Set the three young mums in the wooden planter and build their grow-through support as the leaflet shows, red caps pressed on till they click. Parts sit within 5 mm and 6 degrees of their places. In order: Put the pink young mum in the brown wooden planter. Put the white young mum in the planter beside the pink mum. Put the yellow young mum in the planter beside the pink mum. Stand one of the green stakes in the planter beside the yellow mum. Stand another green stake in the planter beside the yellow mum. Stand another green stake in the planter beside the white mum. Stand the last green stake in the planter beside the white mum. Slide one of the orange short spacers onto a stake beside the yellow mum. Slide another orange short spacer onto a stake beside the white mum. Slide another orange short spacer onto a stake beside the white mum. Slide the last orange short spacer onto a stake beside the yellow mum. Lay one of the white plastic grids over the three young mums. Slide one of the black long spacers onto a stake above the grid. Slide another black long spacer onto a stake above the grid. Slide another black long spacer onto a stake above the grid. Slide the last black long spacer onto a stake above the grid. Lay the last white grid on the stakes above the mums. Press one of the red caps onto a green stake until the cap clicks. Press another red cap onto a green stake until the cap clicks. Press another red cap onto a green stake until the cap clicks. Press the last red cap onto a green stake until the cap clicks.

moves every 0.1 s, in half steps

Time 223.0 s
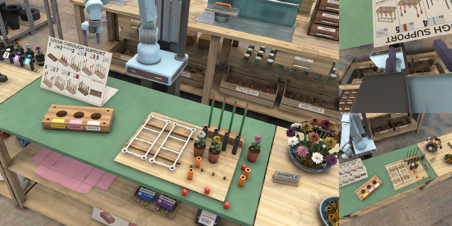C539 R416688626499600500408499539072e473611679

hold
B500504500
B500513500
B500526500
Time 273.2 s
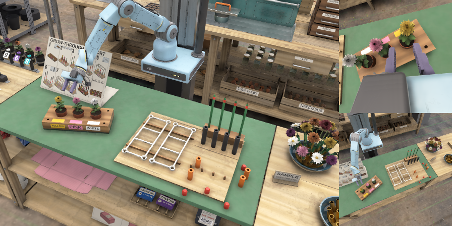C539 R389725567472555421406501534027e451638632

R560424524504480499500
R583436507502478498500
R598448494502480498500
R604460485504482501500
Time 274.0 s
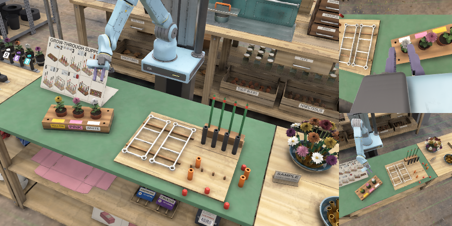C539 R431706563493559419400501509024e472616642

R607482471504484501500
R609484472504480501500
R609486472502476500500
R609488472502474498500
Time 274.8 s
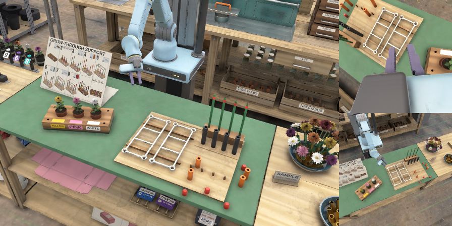C539 R479700550524563426405500470024e488610642

R604496477502462500500
R599498478502462500500
R595498479502462500500
R595500481502462500500
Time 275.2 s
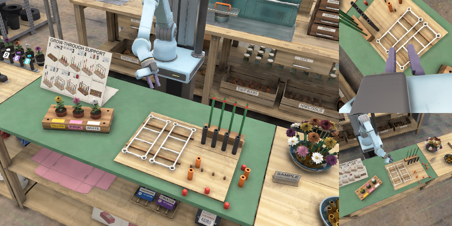C539 R501700545543564437417500444024e492612638

R592504484502462502500
R594506485502462502500
R593510486503464503500
R597516489503464503500
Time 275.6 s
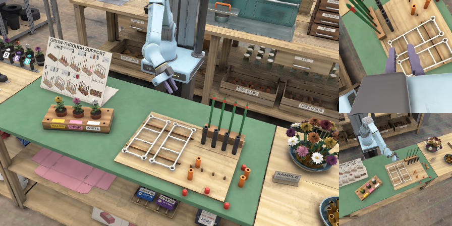C539 R521702542557567453436500423024e496617632

R600524492502462502500
R599532496500464502500
R596548503500472500500
R592558511502478500500
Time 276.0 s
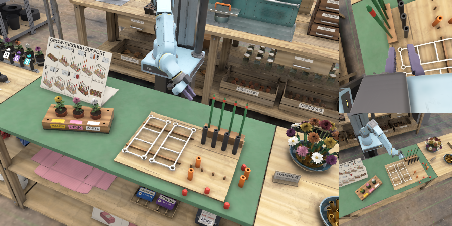C539 R543711542566568468457500410024e501624623

R576566517502488502500
R559564520500496500500
R539548517
R523532509500500500500
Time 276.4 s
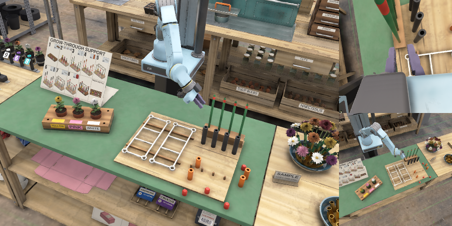C539 R555723545567568471460500408024e505630617

R511516505
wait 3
R500500500
hold
hold
R507506497
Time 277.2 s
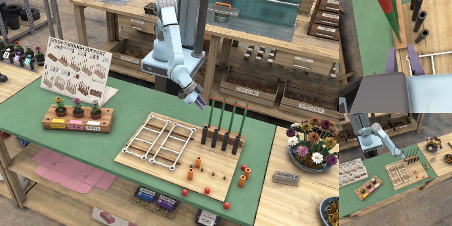C539 R556724546567568471461500408024e505631616

R515514495
R529526490498500502500
R536534486
R537536484e526532477
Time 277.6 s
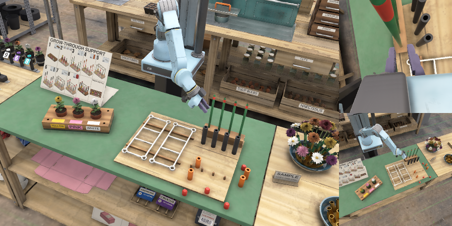C539 R561729544567568471461499408024e508636613

R530532484
R521522488
R510512490
hold
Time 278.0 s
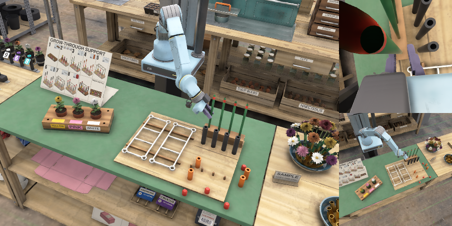C539 R566734541567568471461499408024e512641609

R502502498
hold
R500500500500500500476
hold
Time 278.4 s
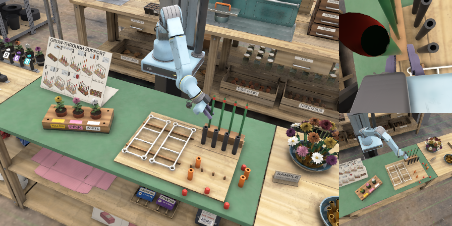C539 R566734540567568471461499408020e512641609

hold
hold
hold
hold
